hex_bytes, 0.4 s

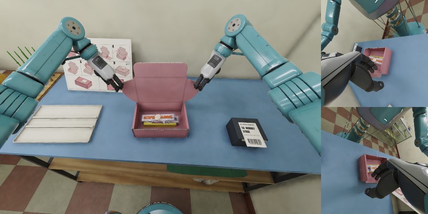R 191 374 446, 0 97 26, -74 17 -65, 39, tips 15 20 125, 21 74 126, 4 74 126. L -207 371 434, 1 97 26, -83 -14 54, 40, tips 15 -19 124, 21 -74 125, 4 -74 126. Base. Head 0 50. Camera 574, 0 77 64, 100 0 0

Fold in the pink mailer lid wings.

6D893680A80080080095A80080080080080080080080080063D66C84E80480999994D800800800800800800800800800800800800800800
